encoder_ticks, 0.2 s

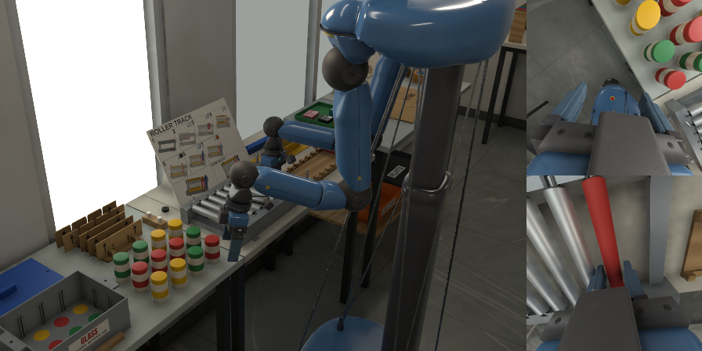R joints -14 3 93 0 -96 21, 444 -122 55, 0 0 -100, -12 -99 0, 33. L joints 40 -15 127 0 -103 -1, 301 402 148, 13 11 -99, 64 -77 0, 94. Torso joints 777. Base. Camera -411 1544 1081, 42 -78 -47, -88 -48 2
1884,2084,3106,2048,952,2288,33,2504,1880,3495,2049,880,2042,94,777,0,0,2048

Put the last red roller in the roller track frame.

1884,2085,3106,2048,952,2288,39,2504,1881,3495,2049,879,2042,94,777,0,0,2048
